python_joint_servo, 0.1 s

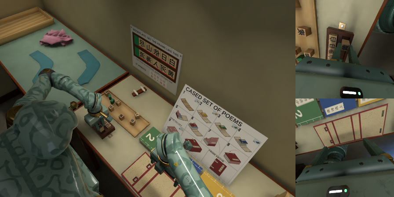R joints 115 59 -87 131 -115 119 -147, 383 -230 215, -1 0 -100, -1 -100 0, 110. L joints 81 54 -81 136 113 -114 30, 360 200 69, -1 0 -100, -100 -2 1, 23. Torso joints 243. Base. Camera 133 -392 994, 45 46 -77, 72 -69 1
right.servo_j([2.010, 1.033, -1.519, 2.288, -2.007, 2.075, -2.563])
right.gripper.move(0.110)
left.servo_j([1.406, 0.949, -1.417, 2.382, 1.978, -1.993, 0.521])
left.gripper.move(0.023)
torso.move(0.243)
base.move(0.000, 0.000, 0.000)

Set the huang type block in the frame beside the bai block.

left.servo_j([1.401, 0.938, -1.420, 2.375, 1.970, -1.992, 0.520])
left.gripper.move(0.014)
